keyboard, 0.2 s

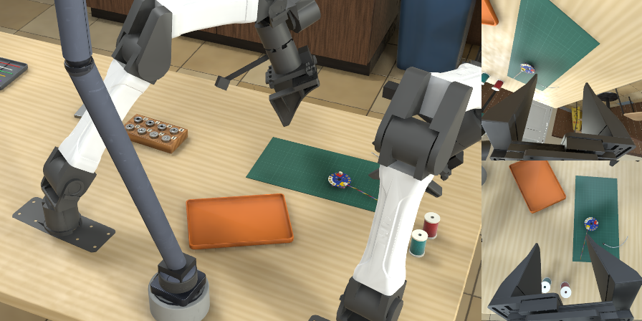R 240 849 1115, -61 76 25, 19 -16 97, 75. L 89 904 1340, 39 91 -11, 3 11 99, 75. Camera 1007, 0 61 79, 100 0 0

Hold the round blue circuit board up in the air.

R> d17 r3 w9 k1 e9 j7 L> d36 f5 s29 i1 e10 l4
